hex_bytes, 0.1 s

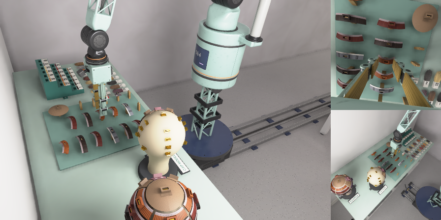R -246 713 964, 0 100 0, -50 0 86, 52. Camera 788, 5 59 81, 100 -8 0

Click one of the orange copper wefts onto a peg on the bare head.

7FF800815800800800EEC
